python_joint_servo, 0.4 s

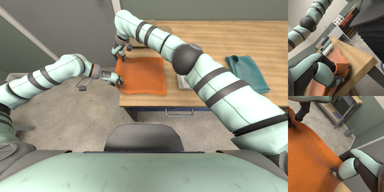R joints 90 2 -58 39 107 -85 -17, 557 127 839, 0 -24 -97, 0 97 -24, 3, tips 15 35 102, 18 51 106, 2 50 105. L joints 41 66 -41 121 117 -58 -31, 392 127 840, 0 -25 -97, -1 97 -25, 1, tips 14 -23 104, 18 -37 104, 4 -37 104. Torso joints 192. Base. Head 0 57. Camera 157 2 1284, 37 0 -93, 0 -100 0
right.servo_j([1.577, 0.043, -1.013, 0.681, 1.860, -1.482, -0.290])
right.gripper.move(0.003)
right.move_thumb(0.015, 0.035, 0.102)
right.move_index(0.018, 0.051, 0.106)
right.move_middle(0.002, 0.050, 0.105)
left.servo_j([0.710, 1.145, -0.722, 2.109, 2.040, -1.013, -0.535])
left.gripper.move(0.001)
left.move_thumb(0.014, -0.023, 0.104)
left.move_index(0.018, -0.037, 0.104)
left.move_middle(0.004, -0.037, 0.104)
torso.move(0.192)
base.move(0.000, 0.000, 0.000)
head.move(0.000, 1.000)

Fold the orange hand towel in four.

right.servo_j([1.592, 0.060, -1.047, 0.695, 1.898, -1.474, -0.283])
right.gripper.move(0.000)
right.move_thumb(0.018, 0.066, 0.083)
right.move_index(0.016, 0.023, 0.091)
right.move_middle(0.004, 0.036, 0.098)
left.servo_j([0.721, 1.147, -0.722, 2.115, 2.043, -1.015, -0.521])
left.gripper.move(0.000)
left.move_thumb(0.018, -0.062, 0.084)
left.move_index(0.013, -0.014, 0.088)
left.move_middle(0.005, -0.026, 0.096)
head.move(-0.002, 0.999)
